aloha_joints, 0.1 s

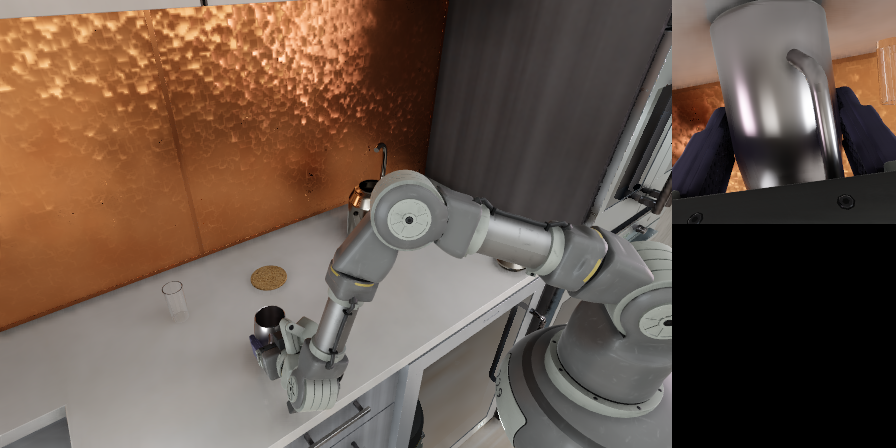R joints 1 68 17 97 63 -73 -23, 628 -62 69, 57 -73 -38, 79 62 0, 73. Torso joints 308. Camera 400 489 751, 14 -82 -56, -99 -17 0
[0.019, 1.191, 0.296, 1.690, 1.099, -1.282, -0.400, 0.78, 0.308]

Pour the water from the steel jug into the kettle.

[0.047, 1.100, 0.304, 1.751, 1.115, -1.262, -0.416, 0.67, 0.308]
